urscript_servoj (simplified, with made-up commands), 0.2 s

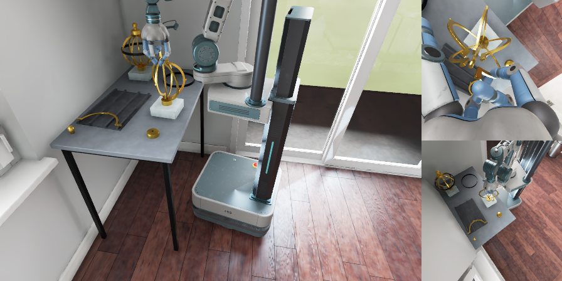R joints -32 6 -26 129 -8 76 -62, 375 198 1039, -1 3 -100, -11 99 3, 84, tips 0 -126 136, 10 0 155, 0 -23 99, -10 0 155. Torso joints 568. Base. Camera -201 1130 1457, 26 -74 -62, -94 -34 2
servoj([-0.5644, 0.0974, -0.4539, 2.2574, -0.1372, 1.3294, -1.0818])
rq_move(122)
set_thumb([0.000, -0.126, 0.136])
set_index([0.010, 0.000, 0.155])
set_middle([0.000, -0.023, 0.099])
set_ring([-0.010, 0.000, 0.155])
set_torso([0.568])
set_base([0.000, 0.000, 0.0000])

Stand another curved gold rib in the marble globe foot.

servoj([-0.5652, 0.0958, -0.4523, 2.2671, -0.1306, 1.3179, -1.0831])
set_index([-0.001, 0.000, 0.148])
set_ring([0.002, 0.000, 0.148])
